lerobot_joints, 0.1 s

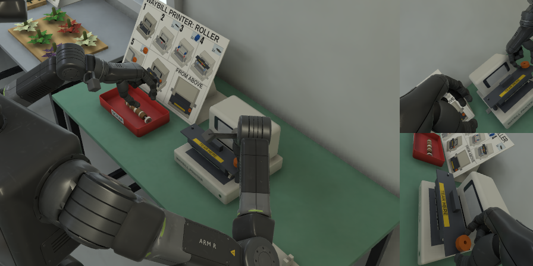R joints 36 35 -32 97 51 -73 -5, 514 -185 123, 0 -1 -100, 79 61 -1, 22, tips 15 22 124, 15 72 126, 6 44 69, -10 41 62, -22 40 56. L joints 35 35 -33 125 37 -71 27, 462 87 242, 25 -24 -94, -83 44 -34, 30, tips 14 -24 124, 24 -69 125, 6 -69 125, -10 -40 66, -22 -39 60. Torso joints 363. Base. Camera -304 -647 1052, 61 44 -66, 58 -81 -1
{"right_j1.pos": 36.5, "right_j2.pos": 34.7, "right_j3.pos": -32.2, "right_j4.pos": 97.0, "right_j5.pos": 51.3, "right_j6.pos": -73.2, "right_j7.pos": -5.3, "right_grip.pos": 23, "right_thumb_x.pos": 14.9, "right_thumb_y.pos": 21.6, "right_thumb_z.pos": 124.4, "right_index_x.pos": 15.0, "right_index_y.pos": 72.5, "right_index_z.pos": 125.6, "right_middle_x.pos": 6.4, "right_middle_y.pos": 43.9, "right_middle_z.pos": 69.0, "right_ring_x.pos": -10.1, "right_ring_y.pos": 40.7, "right_ring_z.pos": 61.9, "right_little_x.pos": -21.8, "right_little_y.pos": 40.0, "right_little_z.pos": 55.9, "left_j1.pos": 34.9, "left_j2.pos": 34.7, "left_j3.pos": -33.5, "left_j4.pos": 125.0, "left_j5.pos": 36.8, "left_j6.pos": -71.5, "left_j7.pos": 27.4, "left_grip.pos": 31, "left_thumb_x.pos": 14.4, "left_thumb_y.pos": -24.4, "left_thumb_z.pos": 124.3, "left_index_x.pos": 23.7, "left_index_y.pos": -69.3, "left_index_z.pos": 125.2, "left_middle_x.pos": 6.1, "left_middle_y.pos": -69.1, "left_middle_z.pos": 125.4, "left_ring_x.pos": -10.1, "left_ring_y.pos": -40.4, "left_ring_z.pos": 66.2, "left_little_x.pos": -21.7, "left_little_y.pos": -38.8, "left_little_z.pos": 59.9, "t1.pos": 362.7, "forward.pos": 0.0, "left.pos": 0.0, "turn_left.pos": 0.0}

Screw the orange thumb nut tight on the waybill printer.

{"right_j1.pos": 43.8, "right_j2.pos": 34.2, "right_j3.pos": -34.9, "right_j4.pos": 83.4, "right_j5.pos": 73.9, "right_j6.pos": -77.5, "right_j7.pos": -42.4, "right_grip.pos": 14, "right_thumb_x.pos": 14.9, "right_thumb_y.pos": 27.5, "right_thumb_z.pos": 124.4, "right_index_x.pos": 15.0, "right_index_y.pos": 66.5, "right_index_z.pos": 125.6, "right_middle_x.pos": 5.9, "right_middle_y.pos": 43.7, "right_middle_z.pos": 74.7, "right_ring_x.pos": -10.4, "right_ring_y.pos": 39.8, "right_ring_z.pos": 66.1, "right_little_x.pos": -21.5, "right_little_y.pos": 39.1, "right_little_z.pos": 59.7, "left_j1.pos": 35.0, "left_j2.pos": 34.7, "left_j3.pos": -33.5, "left_j4.pos": 125.0, "left_j5.pos": 36.8, "left_j6.pos": -71.5, "left_j7.pos": 27.4, "left_grip.pos": 31, "left_thumb_x.pos": 14.6, "left_thumb_y.pos": -24.3, "left_thumb_z.pos": 124.3, "left_index_x.pos": 23.7, "left_index_y.pos": -69.3, "left_index_z.pos": 125.2, "left_middle_x.pos": 6.1, "left_middle_y.pos": -69.2, "left_middle_z.pos": 125.4, "left_ring_x.pos": -10.1, "left_ring_y.pos": -40.4, "left_ring_z.pos": 66.2, "left_little_x.pos": -21.5, "left_little_y.pos": -38.8, "left_little_z.pos": 60.0, "t1.pos": 362.7, "forward.pos": 0.0, "left.pos": 0.0, "turn_left.pos": 0.0}
